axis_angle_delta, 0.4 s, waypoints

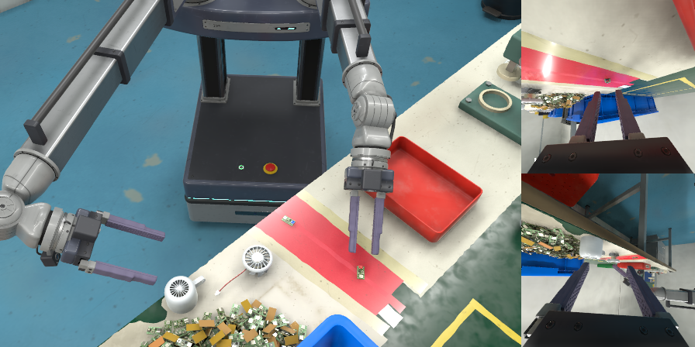R 864 -134 70, 0 89 -45, -100 0 0, 71. L 811 225 42, 82 -4 -57, 5 100 0, 28. Camera 1265 63 803, -63 -3 -78, -5 100 0

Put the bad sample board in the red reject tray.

right position: 0.0 0.0 0.0; rotation: -1.00 0.04 -0.04 0.2
left position: 2.7 -0.1 -2.9; rotation: 0.02 1.00 0.00 9.0; gripper: 2.5
